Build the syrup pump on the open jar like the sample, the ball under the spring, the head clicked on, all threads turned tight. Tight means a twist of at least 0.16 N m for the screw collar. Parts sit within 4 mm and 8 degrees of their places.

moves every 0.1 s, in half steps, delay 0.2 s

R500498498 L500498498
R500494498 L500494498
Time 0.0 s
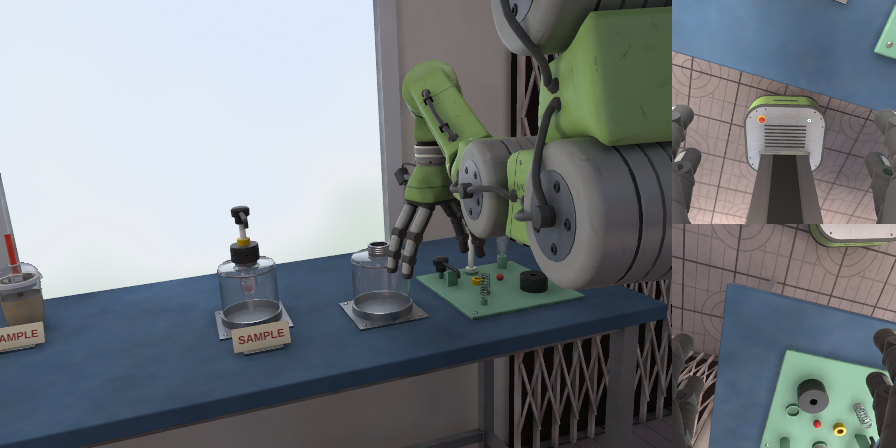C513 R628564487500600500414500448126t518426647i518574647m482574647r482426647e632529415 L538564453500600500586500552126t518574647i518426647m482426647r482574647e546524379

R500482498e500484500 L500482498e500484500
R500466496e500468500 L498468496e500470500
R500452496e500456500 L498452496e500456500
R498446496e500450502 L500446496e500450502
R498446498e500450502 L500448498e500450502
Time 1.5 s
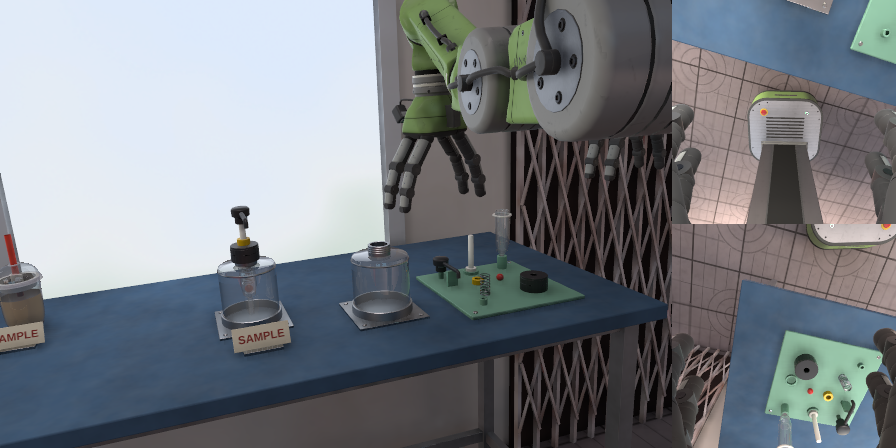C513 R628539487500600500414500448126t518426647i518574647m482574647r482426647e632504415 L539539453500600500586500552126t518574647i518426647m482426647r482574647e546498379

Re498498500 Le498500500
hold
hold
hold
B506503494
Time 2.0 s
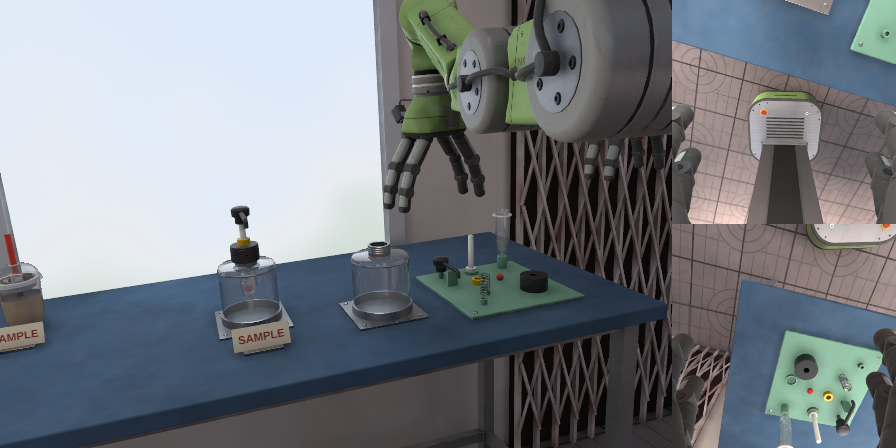C513 R628539487500600500414500448126t518426647i518574647m482574647r482426647e632504415 L538539453500600500586500552126t518574647i518426647m482426647r482574647e546498379

B517507484
B530512472
R490500505 B541516463
R487502509 B548519456
B552520452
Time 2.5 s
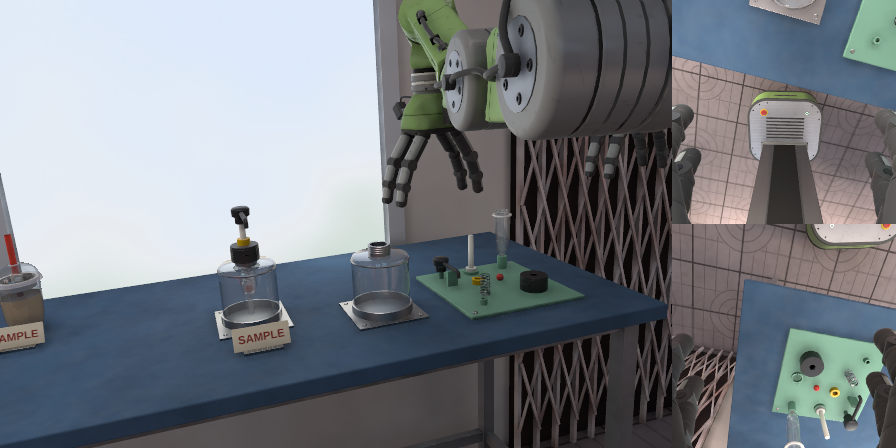C513 R629538489499600500412500453126t518426647i518574647m482574647r482426647e629504417 L538538460500600500588500547126t518574647i518426647m482426647r482574647e541498386

B551520452
B547518456
B540515463
B530512472
B517507483
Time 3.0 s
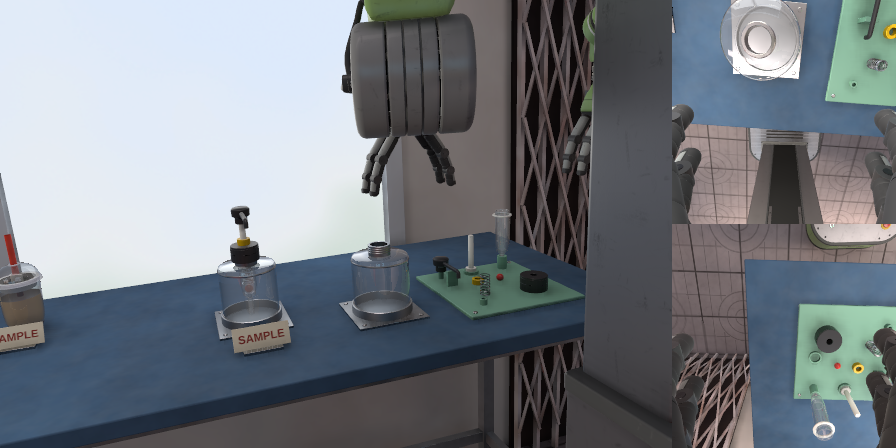C513 R627539503500600500405500468126t518426647i518574647m482574647r482426647e618504430 L533540489500600499595500532126t518574647i518426647m482426647r482574647e526498413

hold
hold
hold
hold
hold
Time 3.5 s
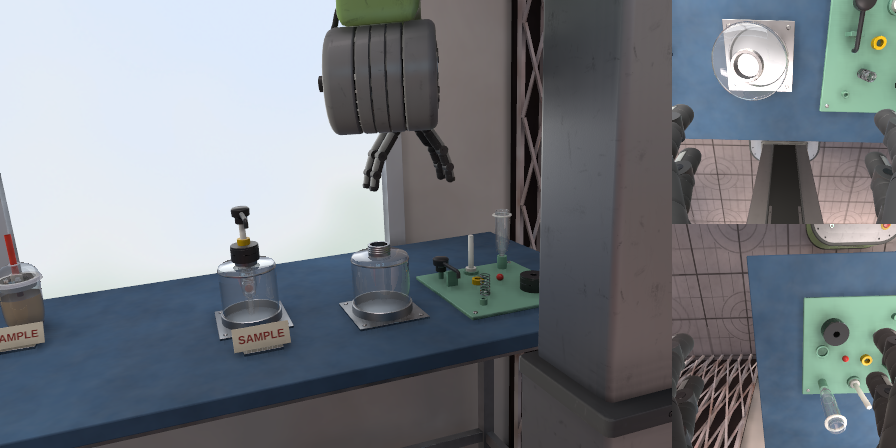C513 R629539504500600500404500472126t518426647i518574647m482574647r482426647e614504434 L534539495500600500596500528126t518574647i518426647m482426647r482574647e522498422

hold
hold
hold
hold
hold
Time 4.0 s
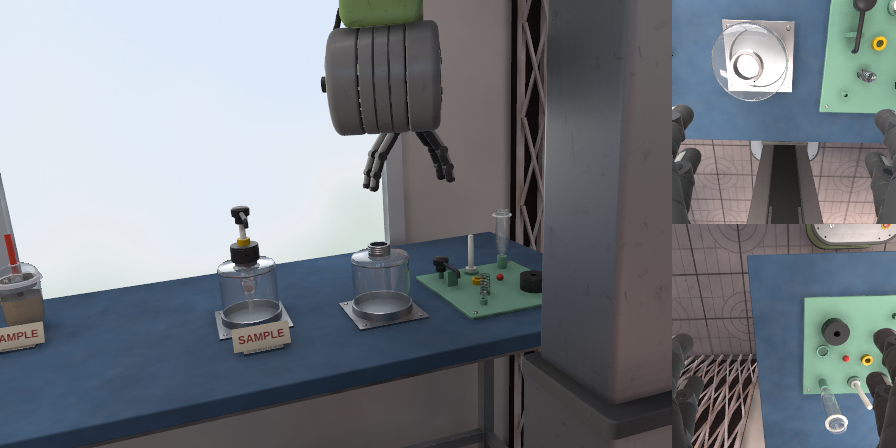C513 R629539505500600500404500472126t518426647i518574647m482574647r482426647e615504434 L534539496500600499596500528126t518574647i518426647m482426647r482574647e522498423

R493498505t500502500i500499500m500499500r500501500 L490496500500496500500
R483502519t500507500i500493500m500493500r500507500 L475494510500494500500
R471504533t500512500i500488500m500488500r500512500e500502514 L462492516500490500500e491504518
R464506542t500511500i500489500m500489500r500511500 L452492520500488500500
R457508549t500508499i500490499m500490499r500510499 L440488520500484500500
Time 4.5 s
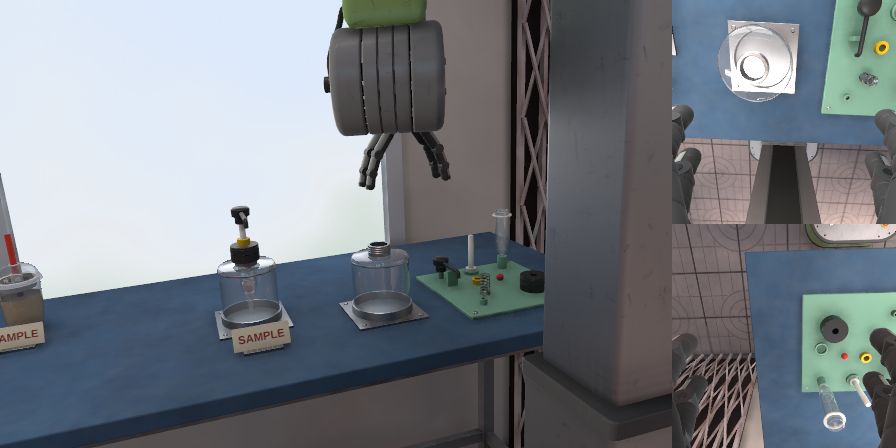C513 R627539506500600500404500472126t518429647i518571647m482571647r482429647e615504436 L532538496500600500595500530126t518574647i518426647m482426647r482574647e521498423

R452512556t500506500i500489500m500489500r500511500 L430484519500482500500
R445518563t500505500i500489500m500489500r500511500 L420484517500480500500
R438524571t500506500i500489500m500489500r500511500e484504563 L411486516502478500500
R435528577t500507500i500496500m500496500r500504500 L405486511502476500500
R435532577t500508500i500496500m500496500r500504500 L403488503500476502500
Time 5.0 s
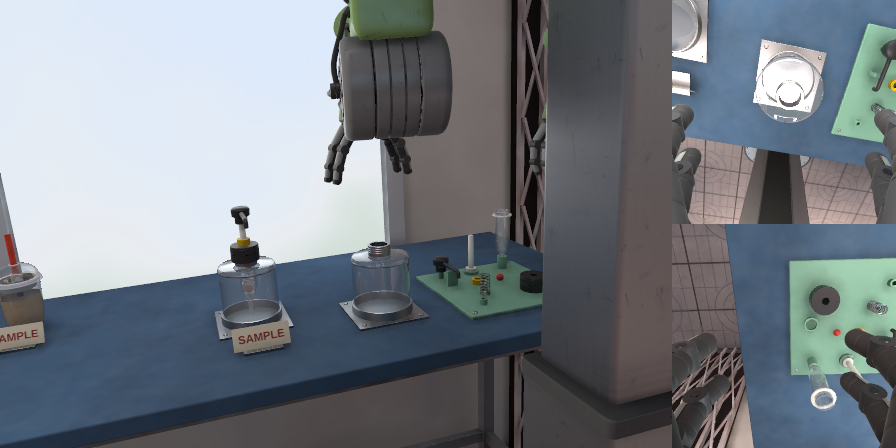C513 R615543523500600499404500472090t518444647i518551647m482551647r482449647e613505448 L513535502501600499589500545126t518574647i518426647m482426647r482574647e516496429

R439536574t500501501i500493500m500493500r500507500 L402490495500476502500
R444538568t500516499i500469495m500469495r500531495 L405492489500476502500
R451536558t500501500i500500499m500500499r500500499 L405494479500476500500
R457532549504498501500t500500499i500509500m500509500r500491500e481496544 L408496470500476500500
R466528540e483494535 L412496465500476502500
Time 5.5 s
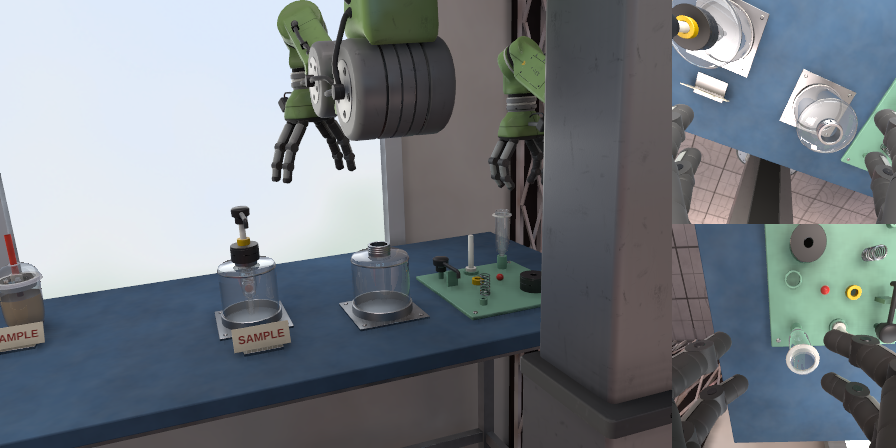C513 R599553542500600499404500472056t518458647i518531645m482531645r482469645e607507466 L488533503501600500577500564126t518574647i518426647m482426647r482574647e507494431

R472524531t500499500 L415498465500478502500
R481518521i500502500m500502500r500498500 L426500465500480502500
R488512514 L436498468500482500500
R495506505 L449498470500486500500
R500502500 L459498474500488502500
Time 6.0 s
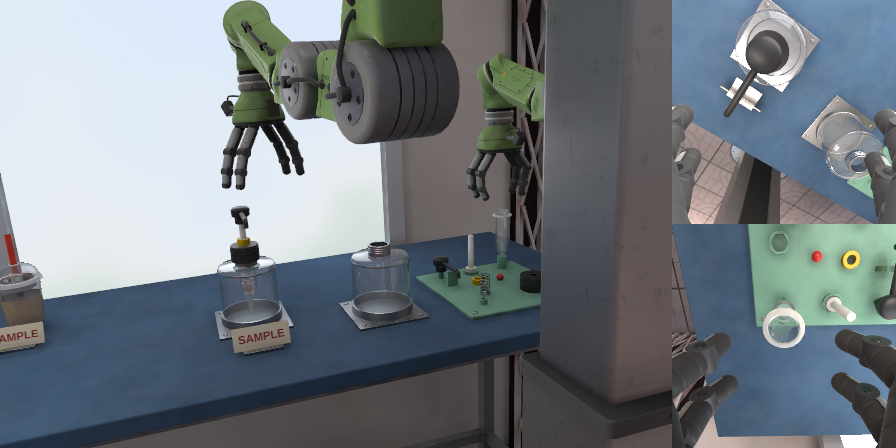C513 R591559551500600500404500472075t518454647i518545646m482545646r482455646e603505475 L468533495501600500564499577126t518574647i518426647m482426647r482574647e499494428

L470498478498492502500
L479498485498494500500
L491498491500496500500
hold
hold
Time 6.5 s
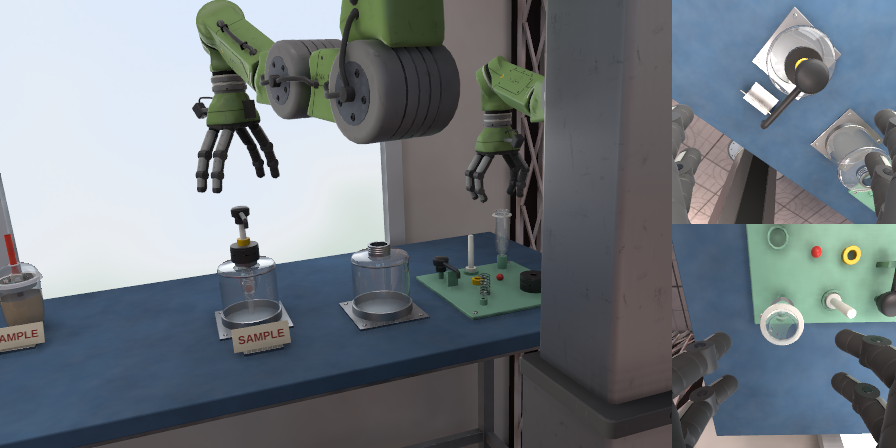C513 R590560552500600500404500472075t518454647i518545646m482545646r482455646e603506476 L457533490501600500556500583126t518574647i518426647m482426647r482574647e495493427

hold
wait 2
R501496496 L501498496
hold
R501498496 L501498496
hold
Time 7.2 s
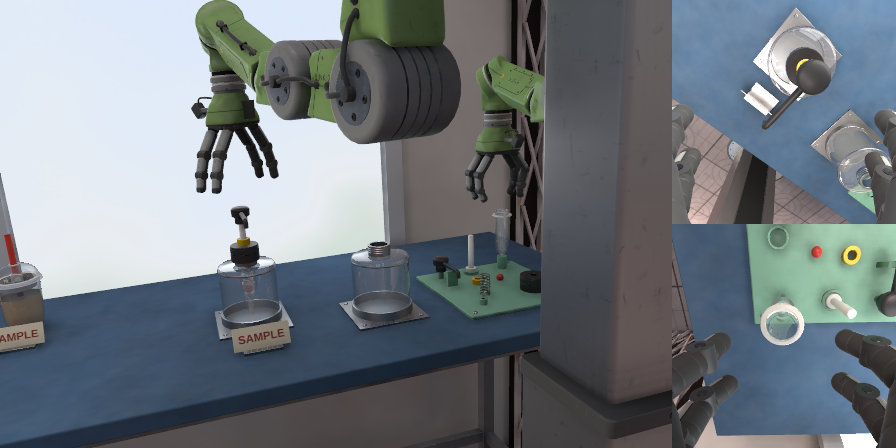C513 R590560552500600500404500472075t518454647i518545646m482545646r482455646e603506476 L457533489501600500556500583126t518574647i518426647m482426647r482574647e495494426

hold
R502510500t500503500i500497500m500497500r500503500
R502524500t500508500i500491500m500491500r500509500
R502532500t500501500i500498500m500498500r500502500
R500530500t500513499i500481498m500481498r500519498
R500526498t500502500i500498500m500498500r500502500
R502522498t500505500i500496501m500496501r500504501
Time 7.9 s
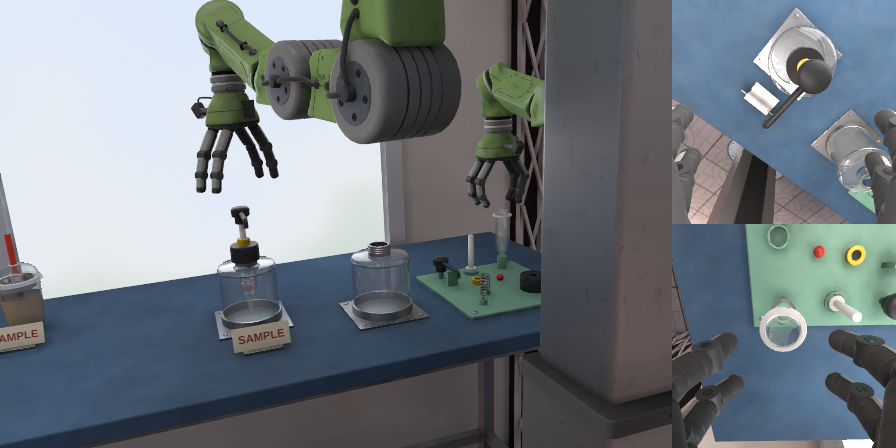C513 R591563552500600500404500472065t518459647i518540646m482540646r482460646e603507476 L457533489501600500556500583126t518574647i518426647m482426647r482574647e495494426

R501512496t500501500i500502501m500502501r500498501
hold
hold
hold
Rt500505500i500494500m500494500r500506500
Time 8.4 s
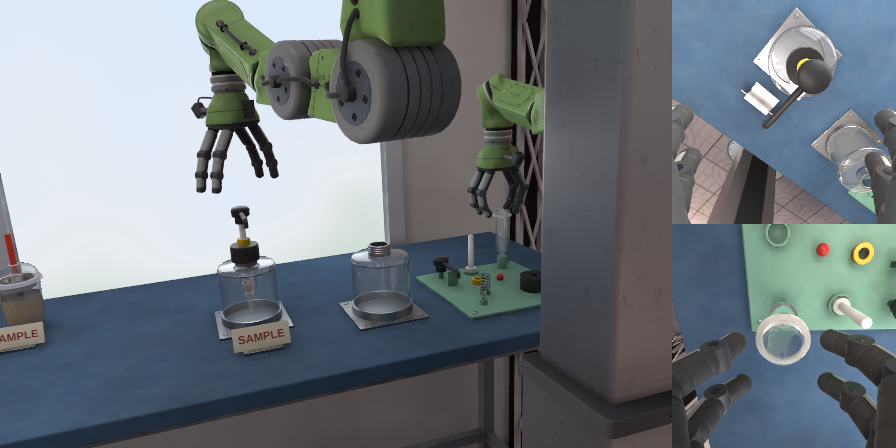C513 R591569552500600500404500472053t518465647i518534647m482534647r482466647e603509475 L457533489501600500556500583126t518574647i518426647m482426647r482574647e495494426

Rt500511500i500489500m500489500r500511500
Rt500512500i500488500m500488500r500512500
Rt500512500i500488500m500488500r500512500
Rt500503500i500498500m500488500r500512500
Rt500504498i500492497m500495498r500505498
Rt500509497i500486496m500490496r500510496
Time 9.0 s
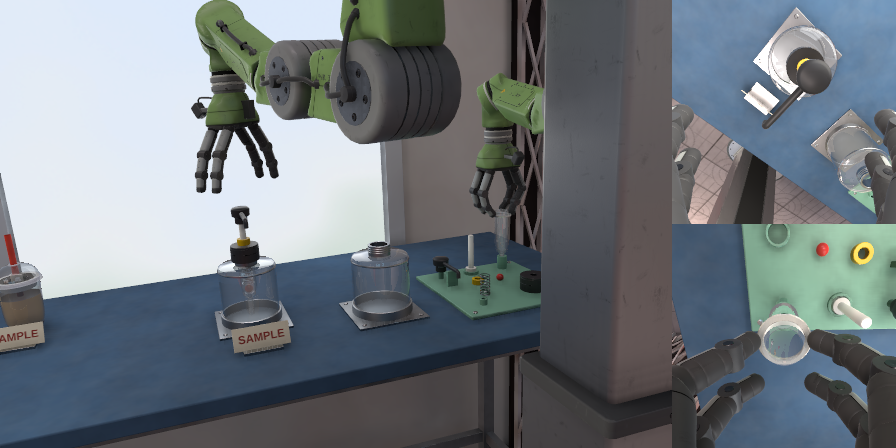C513 R591569552500600500404500472031t518477647i518525647m482522647r482478647e603509476 L457533489501600500556500583126t518574647i518426647m482426647r482574647e495494426

Rt500511497i500485496m500492496r500508496
R502494500t500511497i500484495m500492497r500508497
R502482498t500511497i500482494m500495498r500505498
R502462498i500480493m500496498r500504498
R500446498t500512496i500479493m500496499r500504499
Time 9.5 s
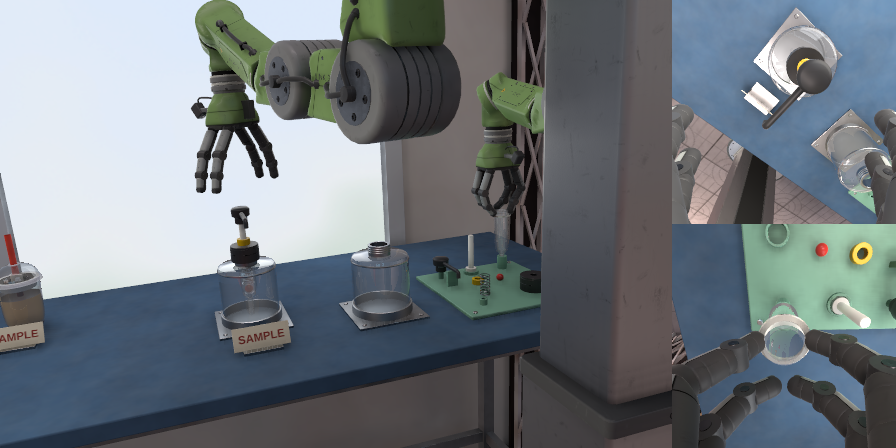C513 R591569552499600500404500472026t518480646i518523647m482509643r482491643e603509476 L457533489501600500556500583126t518574647i518426647m482426647r482574647e495494426

R493434493t500513495i500478492m500495498r500505498
R479428483t500514495i500477492m500494498r500506498
R459428470t500515494i500476490m500494497r500507497
R437432457
R421442446498500498500
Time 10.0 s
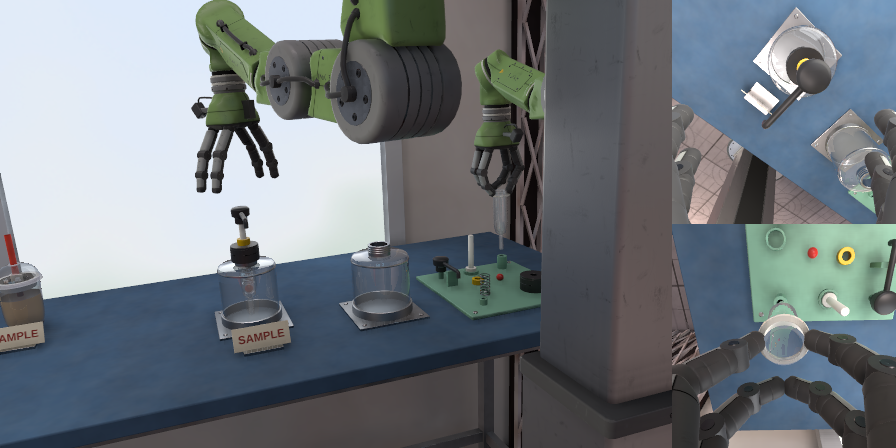C513 R589555551499600501404500472026t518480647i518522647m482506642r482494642e602504475 L457533489501600500556500583126t518574647i518426647m482426647r482574647e495494426

R411450439
R409458437
R409464437e465480473
R409468437
R409470435
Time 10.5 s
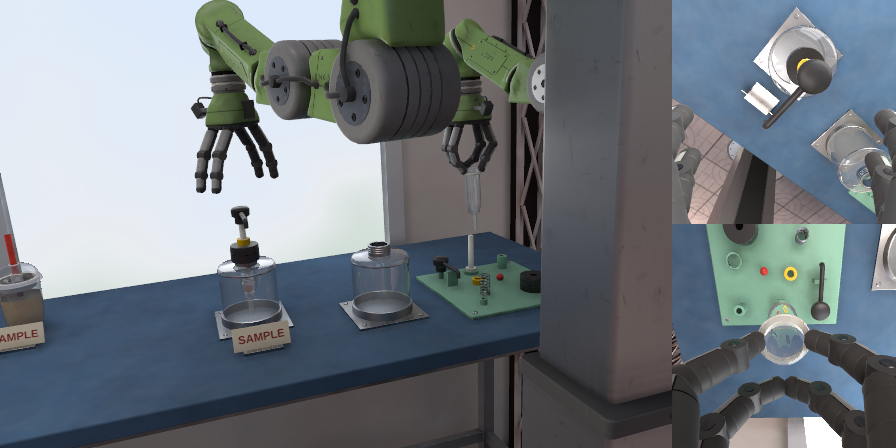C513 R569541538500600501404501472026t519480646i518522647m482506642r482494642e594500468 L457533489501600500556500583126t518574647i518426647m482426647r482574647e495494426

R409476435
R407476436
R407482438
R409484439
R418488442
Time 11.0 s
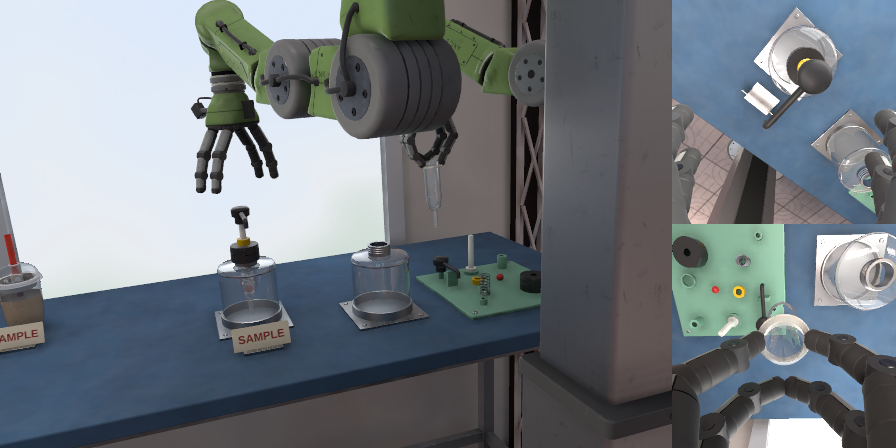C513 R547534524501600500404501472026t519480646i518522647m482506642r482494642e584496461 L457533489501600500556500583126t518574647i518426647m482426647r482574647e496493426

R427492447
R438496455
R450500463500500502500
R465504473
R479510481
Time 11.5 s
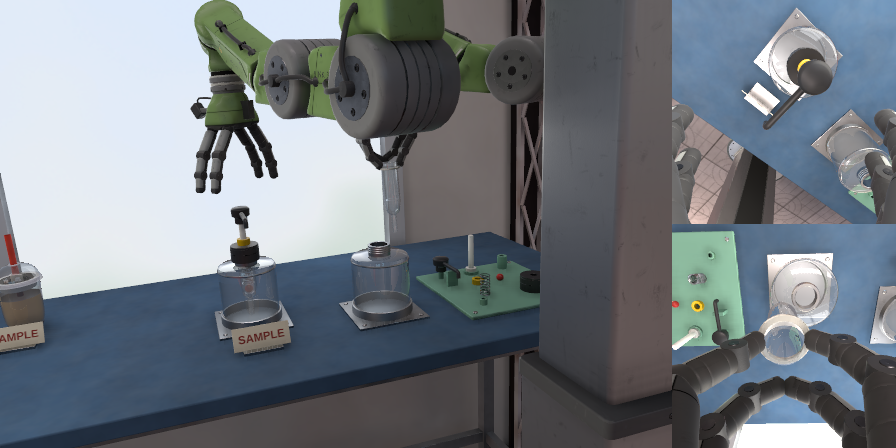C513 R523531508501600500404501472026t519480646i518522647m482506642r482494642e574495457 L457533489501600500556500583126t518574647i518426647m482426647r482574647e496493426

R490508489
hold
hold
R504500499
hold
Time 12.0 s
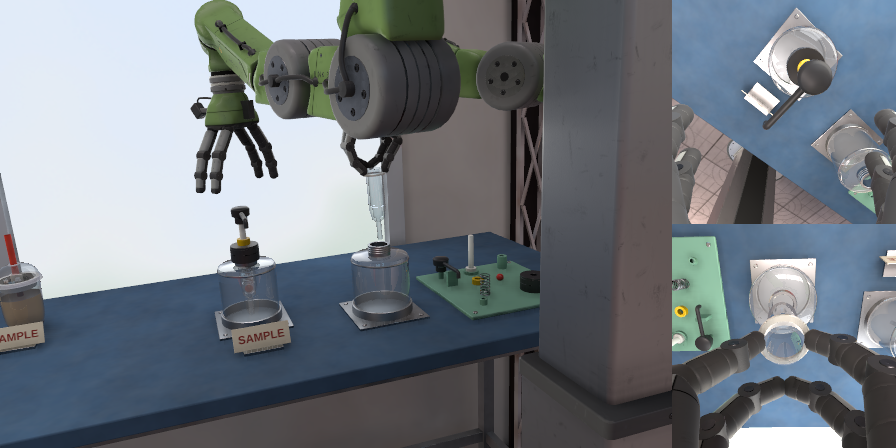C513 R517533504500600500404500472026t519480646i518522647m482506642r482494642e571497455 L457533489501600500556500583126t518574647i518426647m482426647r482574647e496493426

hold
R506508499
R508520501
R508534501e504520499
R504544499e506518497
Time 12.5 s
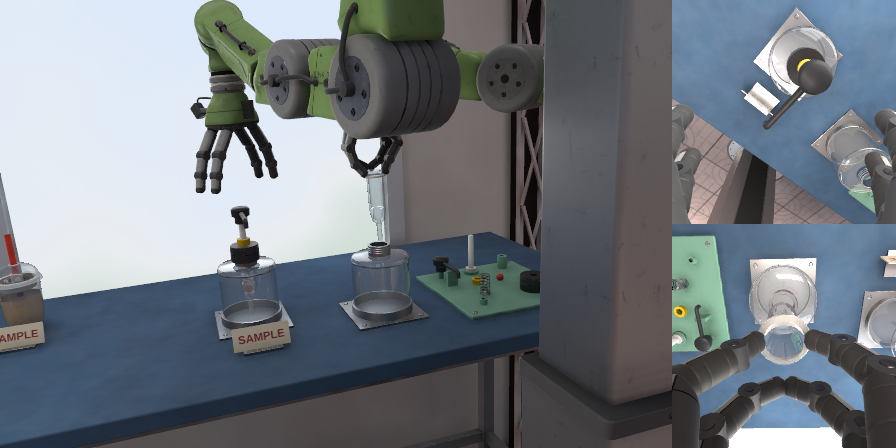C513 R517535504500600500404500472026t519480646i518522647m482506642r482494642e571498455 L457533489501600500556500583126t518574647i518426647m482426647r482574647e496493426

R502550498e507520495
R504554497
R504554497
R504552499t500514495r500506497
R504552497
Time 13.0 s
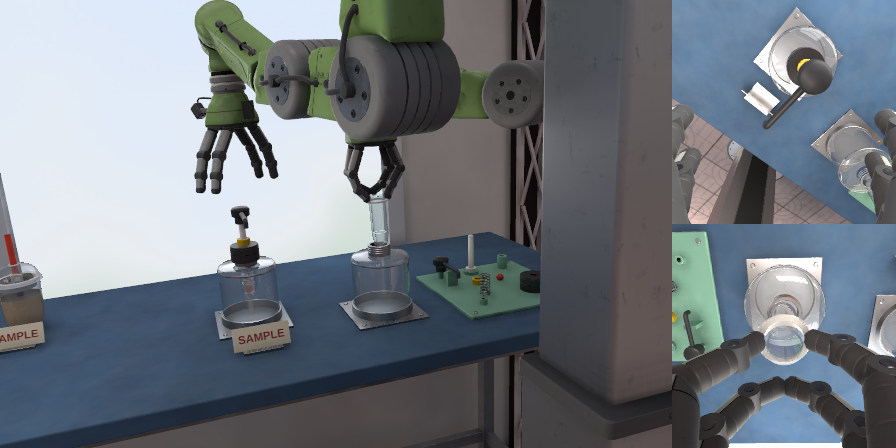C513 R518547505500600500404500472026t519480646i518522647m482506642r482494642e573504454 L457533489501600500556500583126t518574647i518426647m482426647r482574647e496493426

R504552497
R504548497
R504538499t500515494i500476491
R504530499
R504526499
